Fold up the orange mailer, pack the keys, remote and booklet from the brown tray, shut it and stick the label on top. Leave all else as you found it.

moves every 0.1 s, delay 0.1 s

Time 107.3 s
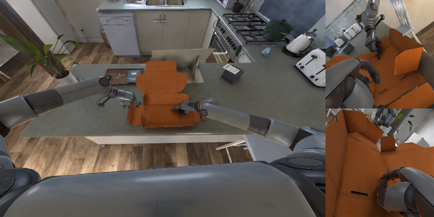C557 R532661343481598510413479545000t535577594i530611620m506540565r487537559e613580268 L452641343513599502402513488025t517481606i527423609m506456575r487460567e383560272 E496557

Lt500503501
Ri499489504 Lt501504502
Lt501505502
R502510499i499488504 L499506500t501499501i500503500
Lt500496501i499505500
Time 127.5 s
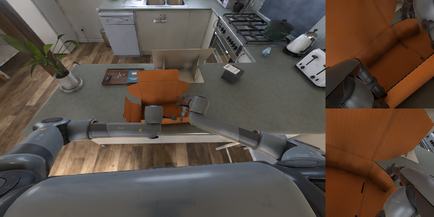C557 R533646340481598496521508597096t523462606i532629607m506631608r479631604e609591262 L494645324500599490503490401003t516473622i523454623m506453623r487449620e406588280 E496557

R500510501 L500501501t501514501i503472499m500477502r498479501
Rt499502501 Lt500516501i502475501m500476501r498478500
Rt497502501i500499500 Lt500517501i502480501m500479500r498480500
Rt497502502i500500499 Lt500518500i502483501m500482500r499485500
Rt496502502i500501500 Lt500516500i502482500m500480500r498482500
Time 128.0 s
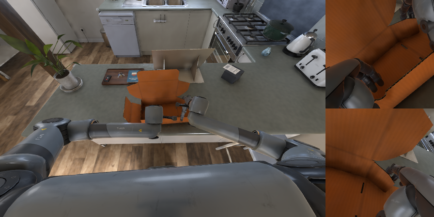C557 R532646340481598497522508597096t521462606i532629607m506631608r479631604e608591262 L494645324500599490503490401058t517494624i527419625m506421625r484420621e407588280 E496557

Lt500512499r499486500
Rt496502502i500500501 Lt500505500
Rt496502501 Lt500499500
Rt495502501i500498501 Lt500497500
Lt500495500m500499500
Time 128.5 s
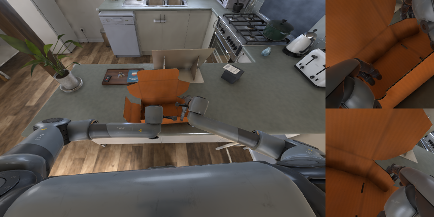C557 R532646340481598497523508597096t519463606i532631606m506631608r479631604e608592262 L494645324500599490503490401086t517507624i528404625m506404625r483404621e407588280 E496557

Rt495502501i500498501
hold
L500499502
L500488502
Rt496503502 L500474502e497490507
L499467503500501500500e495486508
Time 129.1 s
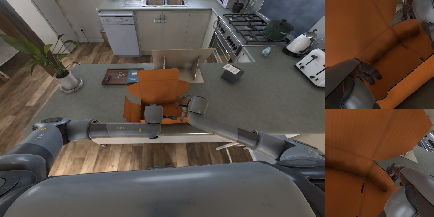C557 R532646340481598497523508597096t517463606i532630606m506631608r479631604e608592262 L494643324500599490503490401082t517503623i528404625m506403625r483404621e407588280 E496557

L496466504500503500500
L487469510502509500500
Rt496503502 L478474515503514500500
L472480518503517499500
L470485519504518499500
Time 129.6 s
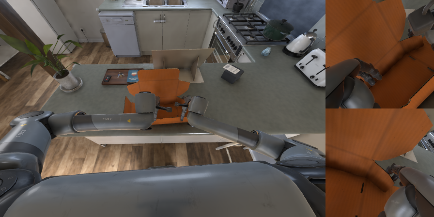C557 R532646340481598497523508597096t517463606i532630606m506631608r479631604e608592262 L488626328499600493491493401083t517503623i528404625m506403625r483404621e398578281 E496557

L470488518505518498500
L471490516505518497500
Ri500499500 L471493512505518496500
L470495509505517495500e476468470
L469498506506516494500
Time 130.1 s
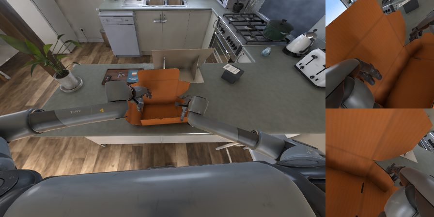C557 R532646340481598497523508597096t517463606i532630606m506631608r479631604e608592262 L472619336503600502457503410083t517503623i528404625m506403625r483404621e382563267 E496557

L469499504506516493500
L470500503505516493500
L471500503506516493500
Ri500500501 L477501502505513494500
L481501503503509496500
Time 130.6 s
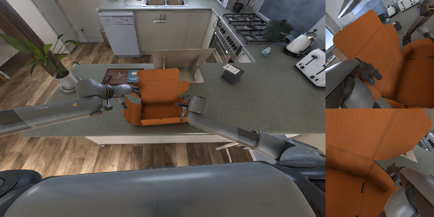C557 R532646340481598497523508597096t517463606i532629606m506631608r479631604e608592262 L456617337517598511433519429083t517503623i528404625m506403625r483404621e374545253 E496557

L485501503502507497500
L486501503502506497500
L486502502502507497500
Rt497504502 L483501501503510496500
L481500501504512495500
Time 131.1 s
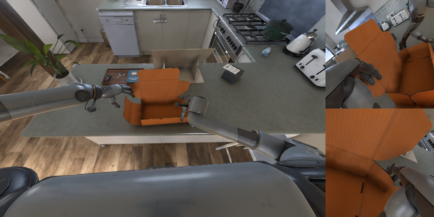C557 R532646340481598497523508597096t517463606i532630606m506631608r479631604e608592262 L446617338525596514425529441083t517503623i528404625m506403625r483404621e374538251 E496557

Ri500498501 L479501502505514494500e497522493
L476504503505515492500e498529495
L475509502505516490500e501539499
L478516502505516489500e504546501
L481525501505514488500e509553505
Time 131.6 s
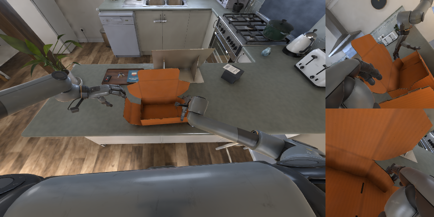C557 R532646340481598497523508597096t517463606i532629606m506631608r479631604e608592262 L434618338541590516417544465083t517503623i528404624m506403625r483404621e373551248 E496557

L486534501504513487500e517559510
L491540501503512487500e525560515
Rt498504503 L494543500502512486500e533555523
L505537499502510488500e531540523
L522523500501506492500e520523515
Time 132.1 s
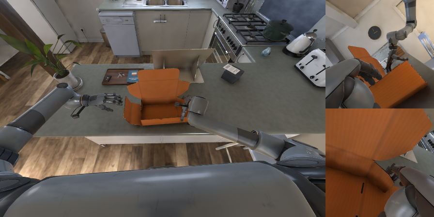C557 R532646340481598497523508597096t516463606i532629606m506631608r479631604e608592262 L427636337566575510426566489083t517503623i528404625m506403625r483404621e384581255 E496557

L532512501500502496500
L534506502500501498500
Ri500500501 L534503501500500498500
L531503502499500498500
L530503501499500498500
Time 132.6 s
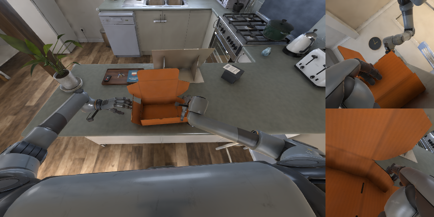C557 R532645340481598497523508597096t517463606i532630606m506631608r479631604e608592262 L443642337574567507433574494083t517503623i528404624m506403625r483404621e391590258 E496557

Ri500499501 L530502502e505504501
Ri500498500 L528501502500500499500e504503502
L527501502m500501500e505505502
L528502501500500499500e506506501
L528501501500500498500e507506502
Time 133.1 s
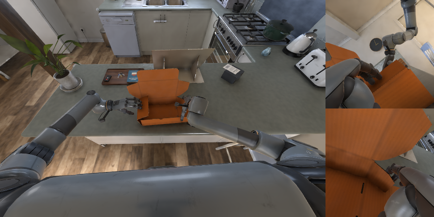C557 R532646340481598497523508597096t517463606i532630606m506631608r479631604e608592262 L458643337575565507435576494083t517503623i528404624m506403625r483404621e394593259 E496557

L528501502m500501500
L528501502500500499500
L521501502500500499500
Ri500499501 L511501501
Rt499504503 L507502501
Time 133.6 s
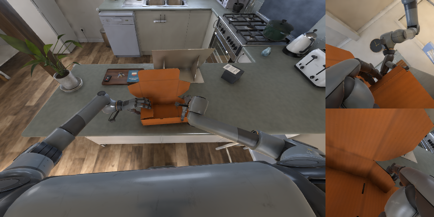C557 R533646340481598497523508597096t516463606i532630606m506631608r479631604e608592262 L471643338577564507437577494087t516507622i528404624m506404624r483404621e398596260 E496557

Lt502493502i500500501
Rt500504503 Lt503492502
Rt501504503 L505504499500499502500t502487503i500506501m500502500r500505500
Ri500499502 L502507495499497509500t502487502r501507500
Rt501504503 L500508493498497513500
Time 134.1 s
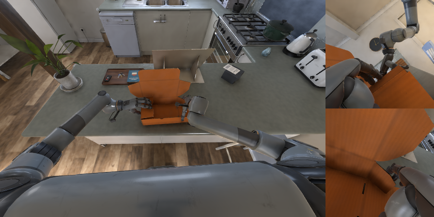C557 R533646340481598497523508597096t515463606i532630606m506631608r479631604e609592262 L472643338575566508435575494087t515507623i528404625m506404624r483404621e397595259 E496557

Rt501504503 L501507496498499512500t503492501e487486500
Rt501504503 L502506499498500510500t502495501i500503500
L502505501498500510500t502496501i500504500m500502500r500502500
L502506501498500510500t501496500
L501505501499500509500
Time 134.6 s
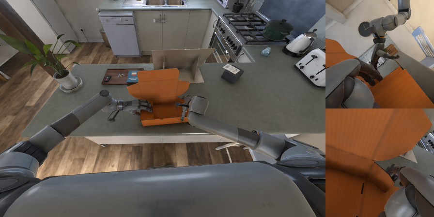C557 R533646340481598497522508597096t517463606i532630607m506631608r479631604e608592262 L471646336558581507420559490075t516499624i528409625m506406624r484411621e391588259 E496557

L500505500499500508500t500497500i500503500m500502500r500501500
Ri500498500 L499505501499500509500t500497500i500504500m500502500r500502500
L500505501499500509500t501495500i500503500m500503500r500503500
L499504501499500508500i500503500
L498504501499500507500t500496500i500503500m500503500r500503500
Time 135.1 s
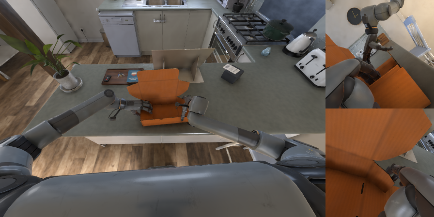C557 R532646340481598497522508597096t517463606i532629607m506631608r479631604e608592262 L471648335544590506411544489067t517494624i527412625m506409624r484413621e388583262 E496557

L499503501499500506500t500496500i500504500m500503500r500504500
Ri500500501 Lt500496500i500504500m500504500
Rt500505504 L500501502t500496500i500504500r500501500
R500501501500500500500 Lt500496500i500505500m500504500r500501500
L500501501
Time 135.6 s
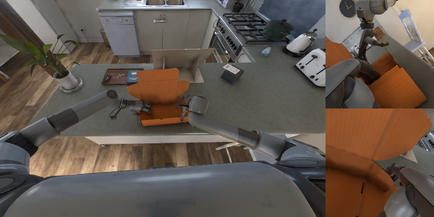C557 R532646340481598497522508597096t517463606i532630606m506631608r479631604e608592262 L470649335537593505408537489057t517489624i527416625m506414625r484417621e388581264 E496557

R500502503 Lt500496500i500504500m500503500
Rt501503502i500499500 Lt500495500i500504500m500503500r500501500
hold
Rt501503502 Lt500494499i500504499
Lm500502500r500501500
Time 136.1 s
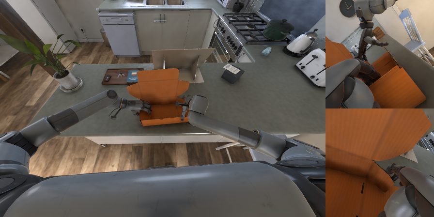C557 R532645340481598496522509597096t517464607i532630606m506631608r479631604e608591262 L470649335537593504408537489053t517487624i527419625m506418625r484418621e388581263 E496557

R500507501502501499500t501502502 L500501500500500503500i500504500
R500512501504501498500 L499503499499500507500t501493499i500504500m500503499
R500513500504501498500 L499504499498500509500m500503500r500501500
R501513500503501498500 L499504500499500508500i500505500m500503500
L498504502499500507500t500495500i500505500m500503500
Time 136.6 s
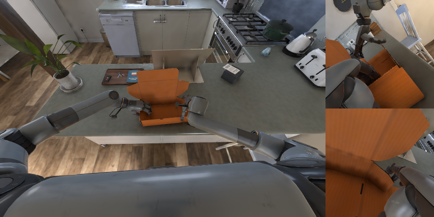C557 R532646341481598498523506597096t517463606i532630606m506631608r479631604e608592262 L469650335528596503405529488047t517484623i526421625m506420624r484419621e387578266 E496557

L497503502499500506500t500494500i500505500m500503500r500501500
L497503501499500506500t500493499i500506499m500504499
L497502502499500506500t500493499i500507499m500504499r500502500
R500513501t499504502i500499501 L497502502499500506500t501493499i499508499m500504499
L497502502500500506500t501493499i499508499m500504500r500502499
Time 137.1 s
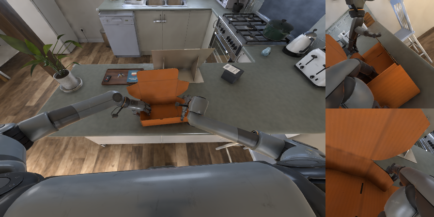C557 R532646341481598497523507597096t518463606i532630606m506631608r479631604e608592262 L468651335517599502402517488035t517476622i526425624m506424624r484420621e387575268 E496557

L497502501500500506500t500493499i499508499m500504500r500502499
L497502501499500505500t500493499i499509499m500505500r500502500
Ri500499502 L497502502499500504500t500493498i499510498m500506499
L497502502t501492498i499511498m500506499r500502500
Lt501491498i499512498m500506499r500502500
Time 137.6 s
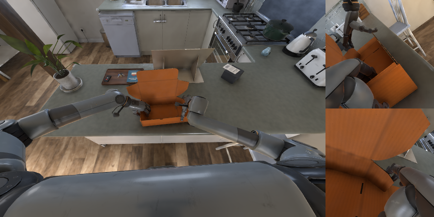C557 R532646341481598497523507597096t517463606i532630606m506631608r479631604e608592262 L467652335507600501401508488025t517470622i526429625m506428624r485423621e387573270 E496557

Lt501490498i499512498m500506499r500503500
Rt499504503 Lt501489497i499513497m500507498
Ri500498501 Lt501488497i499514497m500508498r500503500
Lt501487496i499515496r500503500
Lt501486496m500508498
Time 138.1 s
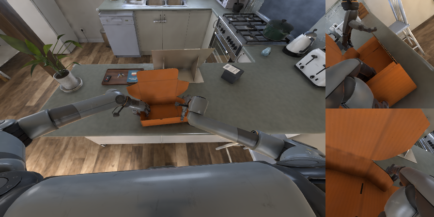C557 R532646341481598497523507597096t517463606i532630607m506631608r479631604e608592262 L466652335507600501401507488021t517468622i526431625m506431624r485427621e387573270 E496557

Rt500504503i500498500 Lt501485495i499515495m500508497r500503499
Lt502484495i499516495m500508497r500503499
Lt502483494m500509497
hold
Lt502482493i499516495r500502500
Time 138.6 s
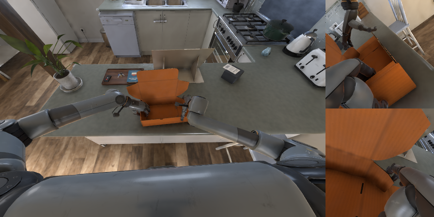C557 R532646341481598497523507597096t517463606i532629606m506631608r479631604e608592262 L466652335507600501401507488017t517467622i525433624m506433624r485431620e387573270 E496557

Ri500500501 Lt502481493i499517495m500509497
Lt502480493r500502500
Lt502479492i499518494m500510496r500502500
Rt500505503 L500501502t503478492i499518494r500502500
L499504501500498498500t503477491i499519493m500511496r500502500
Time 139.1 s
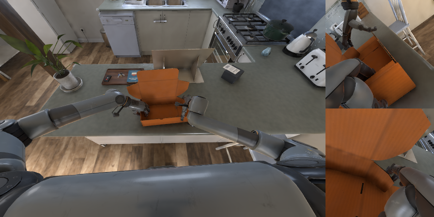C557 R532646341481598497523507597096t517463606i532630607m506631608r479631604e608592262 L466652335507600501401507488014t516465621i525435625m506434624r486433620e387573270 E496557

Ri500499500 L497506500500496496500t503476490i498519493r500503500
Ri500499500 L496508499499496495500
R501512501502500498500i500499500 L497509499499496495500t504477491i499519493m500511496r500504499
R501508503498496499500t501505503i500500501 L498509499
R502502506493492500500i500500501 Lt505479491i499519492m500511495r500505499
